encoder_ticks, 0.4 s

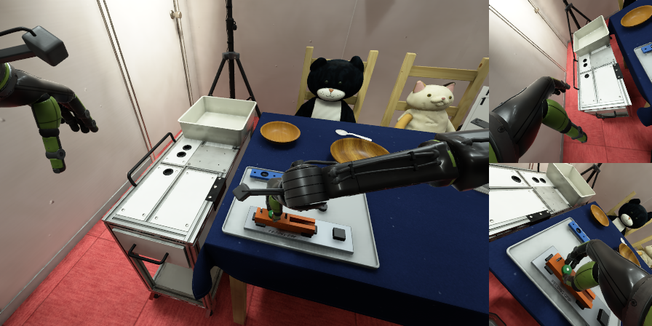R joints 102 41 -112 124 51 -74 97, 454 -127 60, 0 1 -100, 100 -7 0, 17, tips 15 32 124, 24 64 125, 7 63 125, -10 43 56, -22 42 51. L joints 98 55 -60 112 -103 101 -128, 461 242 295, 0 0 -100, -100 0 0, 96, tips 15 12 123, 21 -106 124, 4 -106 125, -13 -107 122, -28 -104 102. Torso joints 266. Base. Camera 107 -10 516, 77 -9 -63, -12 -99 0
3209,2512,774,3464,2627,1208,3156,17,15,32,124,24,64,125,7,63,125,-10,43,56,-22,42,51,3166,2677,1365,3326,879,3199,586,96,15,12,123,21,-106,124,4,-106,125,-13,-107,122,-28,-104,102,266,0,0,2048

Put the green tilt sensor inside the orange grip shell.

3209,2512,774,3464,2628,1208,3156,21,15,28,124,24,67,125,7,67,125,-10,43,56,-21,41,51,3166,2677,1365,3326,879,3199,586,96,15,12,123,21,-106,124,4,-106,125,-13,-107,122,-28,-104,102,266,0,0,2048
